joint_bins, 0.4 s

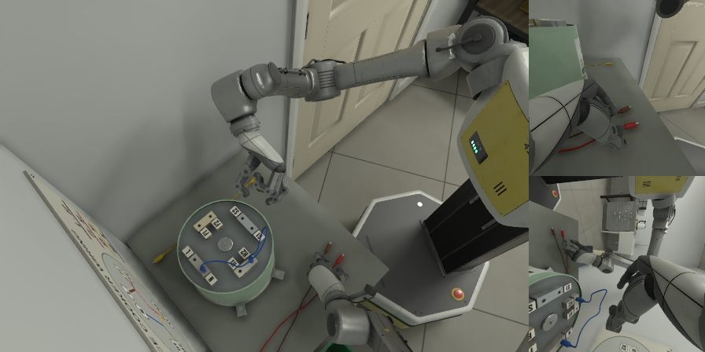R joints 51 28 -13 100 101 -90 -102, 648 -33 1052, 44 68 -59, -84 54 0, 22, tips 15 24 122, 17 77 124, 6 47 81, -10 43 71. L joints 76 54 -123 112 40 10 68, 462 80 754, -47 -35 -81, -59 81 0, 13, tips 16 -30 122, 18 -72 124, 7 -47 80, -11 -43 71. Torso joints 682. Base. Camera 682 291 1820, -7 -44 -90, -98 21 -2

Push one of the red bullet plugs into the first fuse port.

128 128 128 128 128 128 128 54 128 128 128 128 128 128 128 128 128 128 128 128 101 124 150 130 125 108 119 32 128 128 128 128 128 128 128 128 128 128 128 128 128 128 128 128
